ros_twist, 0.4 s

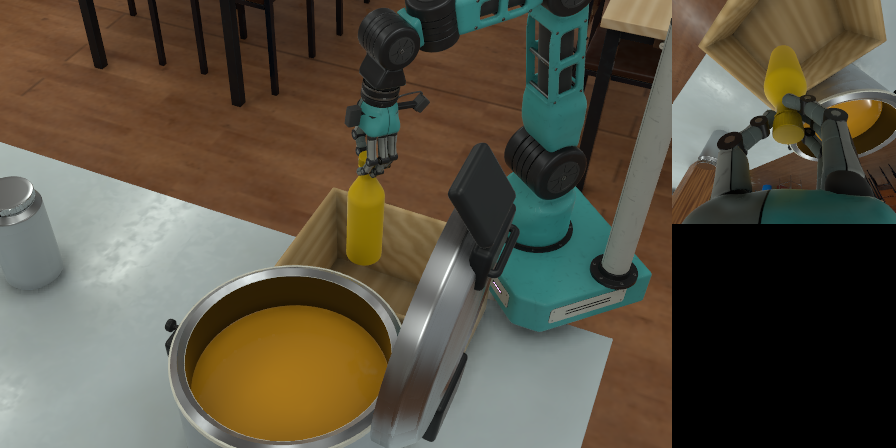R 399 41 408, 15 2 -99, -15 99 0, 19, tips 0 -14 121, 19 6 120, 0 20 124, -19 10 121. Camera 809 1057 1302, -24 -69 -69, -94 34 -1

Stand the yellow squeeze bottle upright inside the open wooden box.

twist: {linear: {x: -0.044, y: 0.024, z: -0.222}, angular: {x: -0.01, y: 0.01, z: 0.01}}
gripper: {position: 0.004}
thumb: {thumb_x: 0.000, thumb_y: -0.001, thumb_z: 0.003}
index: {index_x: 0.000, index_y: -0.004, index_z: 0.000}
middle: {middle_x: 0.000, middle_y: -0.004, middle_z: -0.002}
ring: {ring_x: 0.000, ring_y: -0.003, ring_z: 0.000}
